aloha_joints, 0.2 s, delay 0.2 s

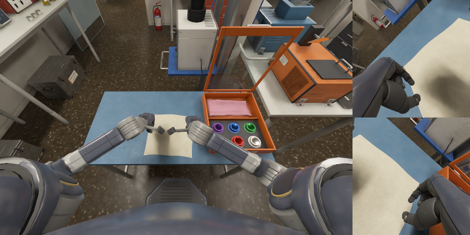R joints 51 30 -104 112 -2 -83 59, 404 -65 53, 0 0 -100, 100 2 0, 11, tips 15 29 125, 15 65 125, 6 43 74, -10 40 66, -21 39 59. L joints 68 43 -111 114 12 -69 49, 418 131 53, -1 0 -100, -99 16 1, 11, tips 15 -28 124, 15 -65 125, 6 -43 74, -10 -40 66, -21 -39 60. Torso joints 619. Base. Head 0 58. Camera 102 1 665, 53 0 -85, 0 -100 0
[1.178, 0.749, -1.943, 1.991, 0.218, -1.200, 0.856, 0.11, 0.015, -0.028, 0.124, 0.015, -0.065, 0.125, 0.006, -0.043, 0.074, -0.010, -0.040, 0.066, -0.021, -0.039, 0.060, 0.897, 0.523, -1.819, 1.953, -0.036, -1.447, 1.033, 0.11, 0.015, 0.029, 0.125, 0.015, 0.065, 0.125, 0.006, 0.043, 0.074, -0.010, 0.040, 0.066, -0.021, 0.039, 0.059, 0.619, 0.000, 0.000, 0.000, 0.001, 1.011]

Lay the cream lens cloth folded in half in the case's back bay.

[1.180, 0.746, -1.948, 1.986, 0.212, -1.195, 0.857, 0.18, 0.015, -0.021, 0.124, 0.015, -0.072, 0.125, 0.006, -0.043, 0.074, -0.010, -0.040, 0.066, -0.021, -0.039, 0.059, 0.905, 0.524, -1.827, 1.950, -0.037, -1.440, 1.034, 0.17, 0.015, 0.023, 0.125, 0.015, 0.070, 0.125, 0.006, 0.043, 0.074, -0.010, 0.040, 0.067, -0.021, 0.039, 0.059, 0.618, 0.000, 0.000, 0.000, 0.000, 1.011]
